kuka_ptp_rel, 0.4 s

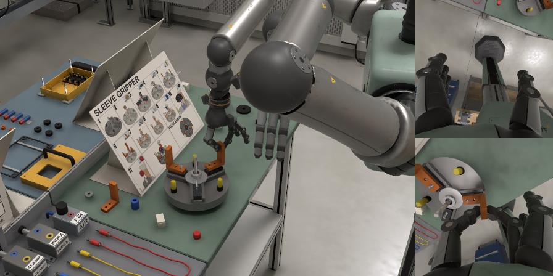R joints 103 31 -124 105 -62 5 -67, 498 -183 144, -2 -2 -100, -67 -74 3, 6, tips 0 -13 144, 23 78 145, 0 11 146, -23 78 145. L joints 134 38 -87 140 -80 45 -73, 311 130 439, 0 0 -100, 0 -100 0, 126, tips 0 76 145, 23 -74 147, 0 -74 147, -23 -74 147. Torso joints 871. Base. Camera 212 1094 1119, 20 -78 -59, -97 -24 -1

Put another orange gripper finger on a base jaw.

R: PTP_REL {A1 -0.64, A2 -0.21, A3 -0.17, A4 -0.48, A5 0.39, A6 -0.40, A7 -0.21}
R: GRIP(0.0)
